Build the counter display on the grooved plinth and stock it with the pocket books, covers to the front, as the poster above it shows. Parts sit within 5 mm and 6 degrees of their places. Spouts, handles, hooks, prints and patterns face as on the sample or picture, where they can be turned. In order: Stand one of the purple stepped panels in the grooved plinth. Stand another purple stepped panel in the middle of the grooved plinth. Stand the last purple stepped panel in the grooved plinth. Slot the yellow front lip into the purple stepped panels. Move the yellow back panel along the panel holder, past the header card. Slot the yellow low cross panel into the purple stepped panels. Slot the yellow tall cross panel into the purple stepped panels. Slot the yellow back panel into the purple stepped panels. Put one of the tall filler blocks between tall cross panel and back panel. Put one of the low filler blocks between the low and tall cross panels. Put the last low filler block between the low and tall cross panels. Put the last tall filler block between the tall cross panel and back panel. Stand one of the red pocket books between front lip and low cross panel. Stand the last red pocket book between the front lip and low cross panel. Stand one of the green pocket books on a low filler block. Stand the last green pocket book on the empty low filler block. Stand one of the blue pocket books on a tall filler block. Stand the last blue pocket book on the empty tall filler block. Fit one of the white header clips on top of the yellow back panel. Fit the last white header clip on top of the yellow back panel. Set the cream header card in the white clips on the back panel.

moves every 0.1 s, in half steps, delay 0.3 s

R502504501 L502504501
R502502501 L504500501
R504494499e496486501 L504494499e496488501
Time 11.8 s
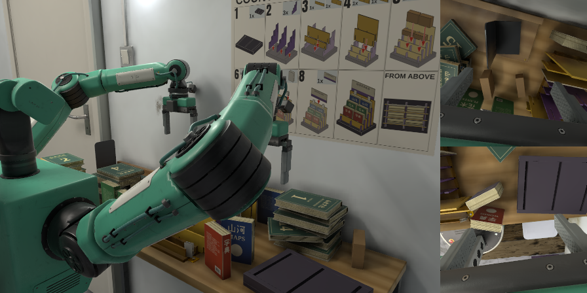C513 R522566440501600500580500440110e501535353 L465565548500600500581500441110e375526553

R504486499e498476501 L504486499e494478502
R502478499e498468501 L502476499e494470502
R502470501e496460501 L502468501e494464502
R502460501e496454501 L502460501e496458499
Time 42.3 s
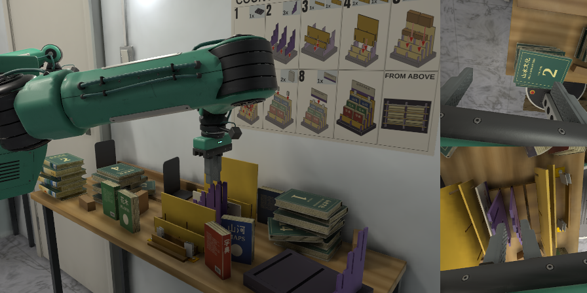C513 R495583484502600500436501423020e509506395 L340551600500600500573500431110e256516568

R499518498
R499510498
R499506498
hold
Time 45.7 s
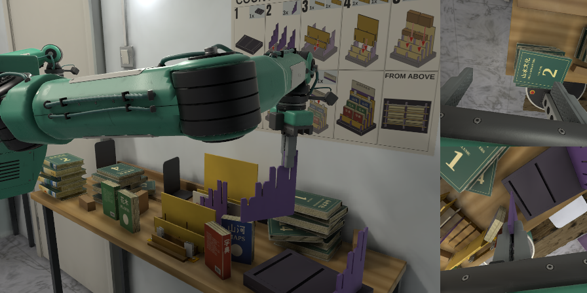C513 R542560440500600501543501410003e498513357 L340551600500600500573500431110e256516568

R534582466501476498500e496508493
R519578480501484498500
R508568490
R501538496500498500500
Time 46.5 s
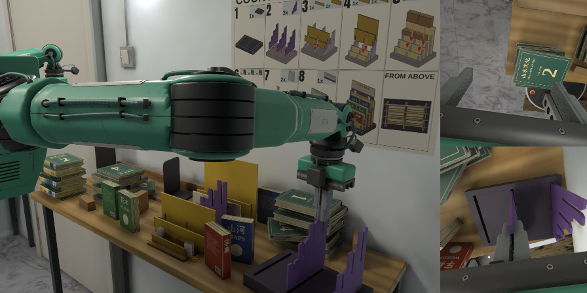C513 R555584428500600500568500427003e497518355 L340551600500600500573500431110e256516568

hold
hold
R498500501
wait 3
R499508498
R501516498
R502518499499500498500
R500516500
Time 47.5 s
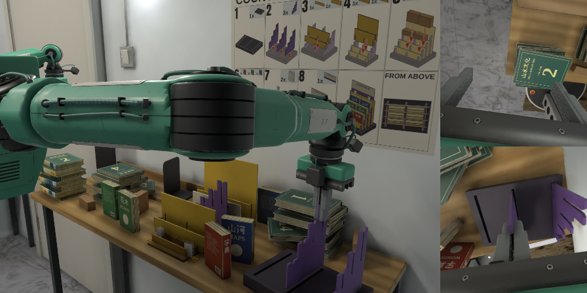C513 R554584428500600500568500426003e497518355 L340551600500600500573500431110e256516568

R498516499
R498518499
R499520498
R499518498
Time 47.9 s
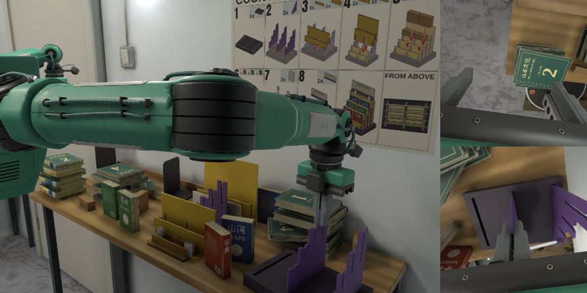C513 R555587428501600500568499426003e497518355 L340551600500600500573500431110e256516568

R499516498
R499512498
R499506498500500500500
hold
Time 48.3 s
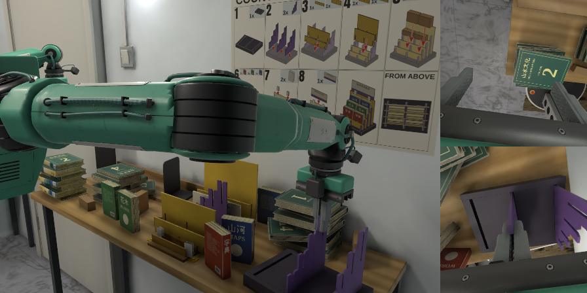C513 R555590428500600500568500426003e497519356 L340551600500600500573500431110e256516568

hold
R499502498
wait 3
R499502498500500500512
hold
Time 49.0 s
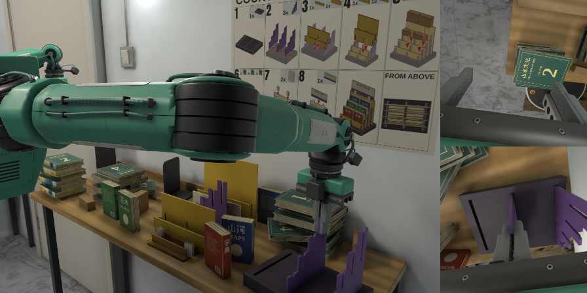C513 R555591428500600500568500426003e498519356 L340551600500600500573500431110e256516568

hold
hold
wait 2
R498484499
R498466499
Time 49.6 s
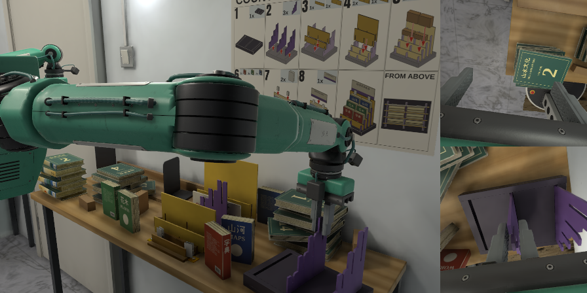C513 R555591428500600500568500426015e498519356 L340551600500600500573500431110e256516568

R498454499
R498448501
R493442506502504499500
R486438516502510499505
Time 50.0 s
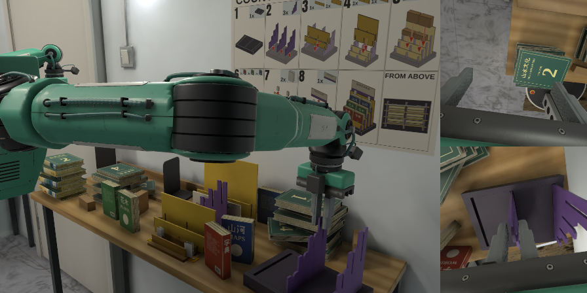C513 R555586428500600500568500426015e497519356 L340551600500600500573500431110e256516568

R464454541500526500500
R443476563498542501500e510480520
R435490574499548502500
R433496574501550502500
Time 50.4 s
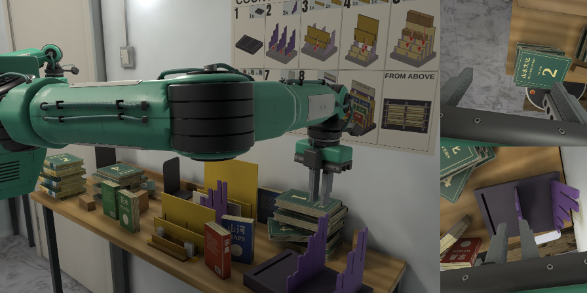C513 R552573431501600501562500422020e497517355 L340550600500600500573500431110e256516568

R431500573501550502500
R431498575501550502500
R431498575500550500500e517476547
R433500574500550500500
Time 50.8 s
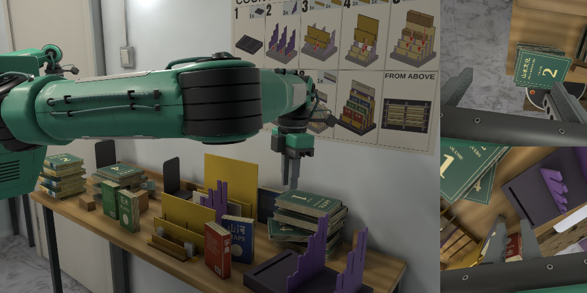C513 R536571449501600500525500403020e500513363 L340551600500600500573500431110e256516568

R433498574501552502500
R431498573501552502500
R431498573500550500500
R433498574500550500500e513474571
